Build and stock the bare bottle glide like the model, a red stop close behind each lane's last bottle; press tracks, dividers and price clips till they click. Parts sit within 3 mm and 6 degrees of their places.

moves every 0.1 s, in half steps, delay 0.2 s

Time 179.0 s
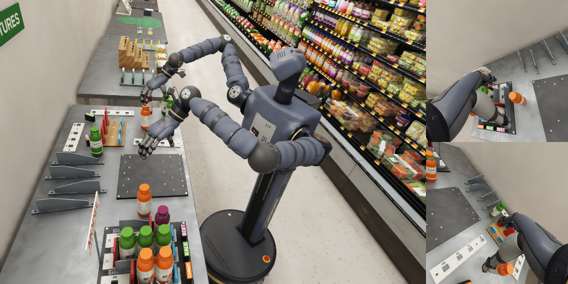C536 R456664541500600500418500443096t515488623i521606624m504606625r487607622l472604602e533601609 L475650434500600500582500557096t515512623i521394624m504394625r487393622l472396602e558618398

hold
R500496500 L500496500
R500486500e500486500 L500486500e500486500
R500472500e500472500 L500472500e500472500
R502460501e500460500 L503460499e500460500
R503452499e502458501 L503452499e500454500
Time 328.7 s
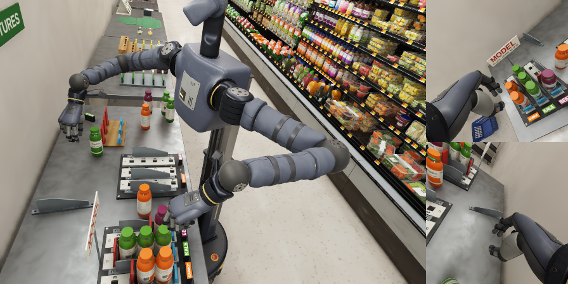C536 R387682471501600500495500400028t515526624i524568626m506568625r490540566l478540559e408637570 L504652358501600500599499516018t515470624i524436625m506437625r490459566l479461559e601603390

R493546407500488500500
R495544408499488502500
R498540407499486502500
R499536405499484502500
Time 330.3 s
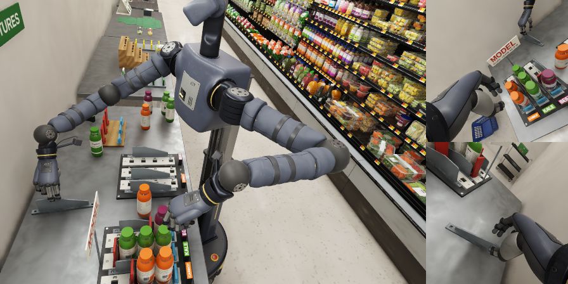C536 R386707419500600500530500405028t515526624i524568626m506568625r490540566l478540559e410647511 L504652358501600500599499516018t515470624i524436625m506437625r490459566l479461559e601603390

R500526500t500503500i500495500m500496500
R500552500500498500500i500494500
R502554501t500503500i500494500m500495500
R500538500t500503500i500494500m500495500
R500520500t500503500i500494500m500495500
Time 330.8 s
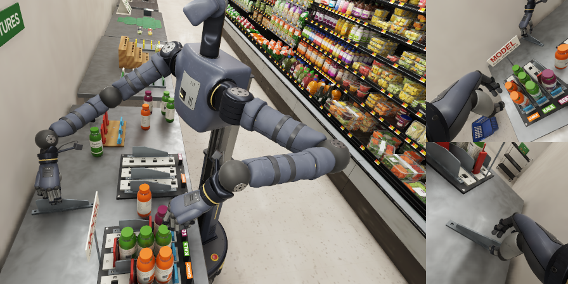C536 R386715419500600500531500405020t515528624i524563626m506564625r490540566l478540559e413649508 L504652358501600500599499516018t515470624i524436625m506437625r490459566l479461559e601603390

Rt500503500i500494500m500495500
Rt500503500i500494499m500495500
Rt500503500i500494499m500495500
Rt500504500i500494500m500495500
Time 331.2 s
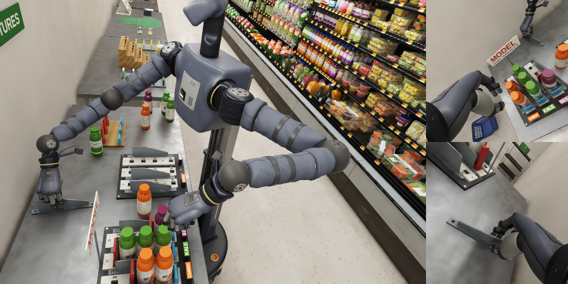C536 R386717419500600500531500405010t515532624i524556626m506558625r490540566l478540559e414650507 L504652358501600500599499516018t515470624i524436625m506437625r490459566l479461559e601603390

Rt500504500m500495500
Rt500504500m500495500
Rt500502500i499497499m500499500
Rt501509497i498494498m500497498r500500498l501500499
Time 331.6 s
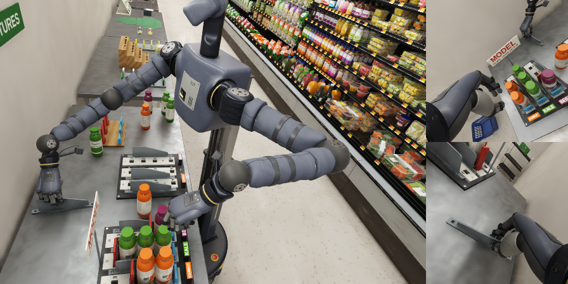C536 R386717419500600500531500405002t515535624i525552626m506552626r490540566l478540559e414650507 L504652358501600500599499516018t515470624i524436625m506437625r490459566l479461559e601603390

Rt501516494i497491496m500495496r500500497l501500497
R500496500t502518493i497490496m499493496
R500476500t502517494i497490496m499491496r500500497
R504452502i497490496r500500497l500500498
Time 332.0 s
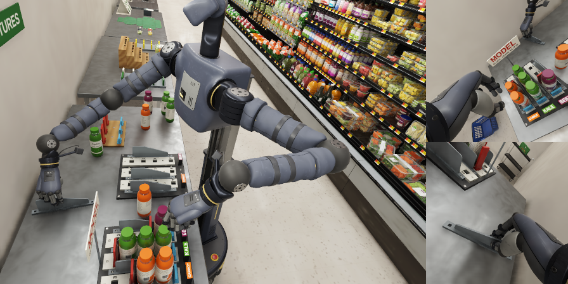C536 R386717419500600500531500405000t515537624i524550626m506552625r490540563l479540557e414650507 L504652358501600500599499516018t515470624i524436625m506437625r490459566l479461559e601603390

R517432512l500500498e472486549
R535422524t502517494r500500497l500501498
R551428538
R564442548r500501497l500501498
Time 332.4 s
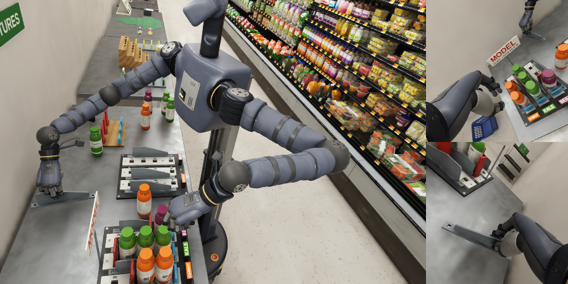C536 R390704421500600500531500405000t515537624i524550626m506551625r490540560l479540555e409648516 L504652358501600501599499516018t515470624i524436625m506437625r490459566l479461559e601603390

R572454554
R572462559498498499500
R571472562r499501499l500501498
R565478564501496498500
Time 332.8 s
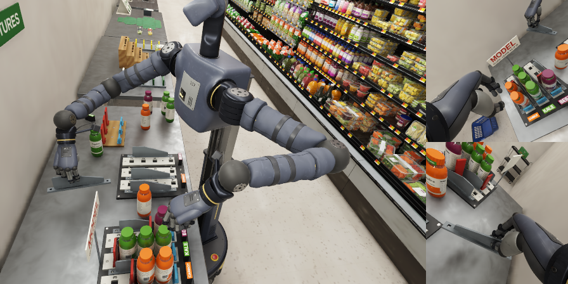C536 R404694432499600500531500405000t515537624i524550626m506551625r490541557l478541553e406648533 L504652358501600501599499516018t515470624i524436625m506437625r490459566l479461559e601603390

R555484558501494498500
R541490545r500501499
R522496525
R507500508
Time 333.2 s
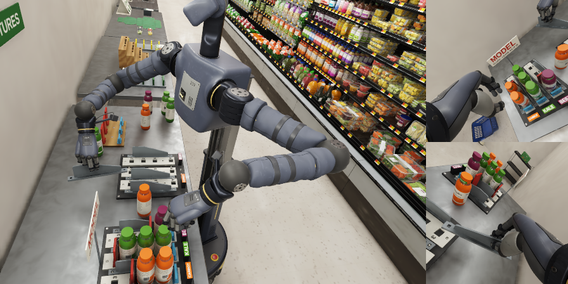C536 R416690444500600499533499406000t515537624i524550626m506551625r490542557l478542551e407649545 L504652358501600500599499516018t515470624i524436625m506437625r490459566l479461559e601603390

hold
hold
B499500499
B495500489
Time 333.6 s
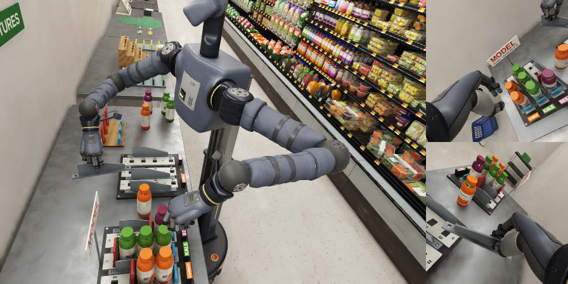C536 R417690445500600500533500406000t515537624i524550626m506551625r490542556l478542551e407649546 L504652358501600501599499516018t515470624i524436625m506437625r490459566l479461559e601603390

B486500472
L500498504 B477501453
R503496508t503518493r500501500 L501496507 B472501442
B473502442
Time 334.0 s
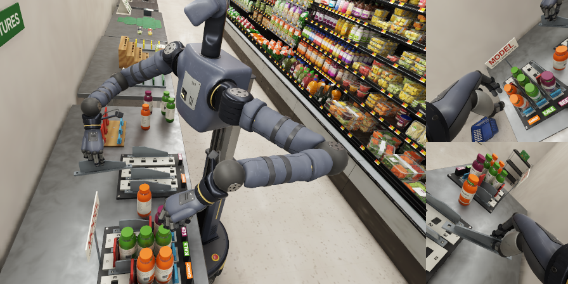C536 R417690455500600500527500404000t515537624i524550626m506551625r490542556l478542551e415649557 L498652361501600501600499509018t515470624i524436625m506437625r490459566l479461559e598603387

B477501453
B485501471
hold
R498502490 L500504491
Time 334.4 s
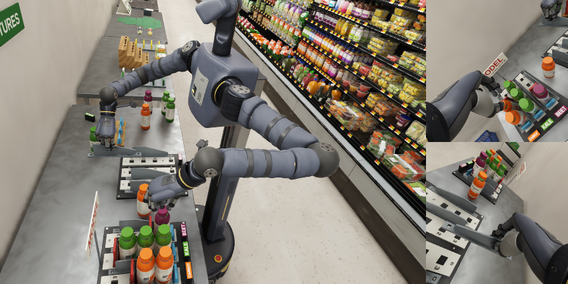C536 R421690476500600499513499401000t515537624i524550626m506551625r490543556l478542551e433649576 L489651372501600500600499495018t515470624i524436625m506437625r490459566l479461559e590603382

hold
hold
hold
hold
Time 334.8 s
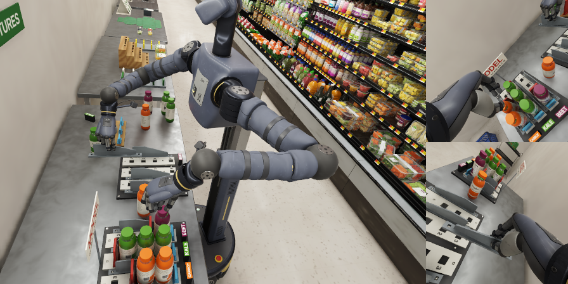C536 R421690475500600500513500401000t515537624i524550626m506551625r490543556l478542551e433649576 L488652371501600500600499495018t515470624i524436625m506437625r490459566l479461559e590603383

hold
hold
hold
hold
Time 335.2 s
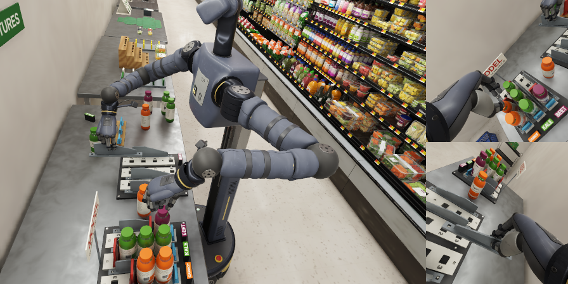C536 R421690475500600500513500401000t515537624i524550626m506551625r490543556l478542551e432649576 L489652371501600500600499495018t515470624i524436625m506437625r490459566l479461559e590603383

R527502514500498500500
R555506525500496500500
R578514535500496500500
R594522540500496500500
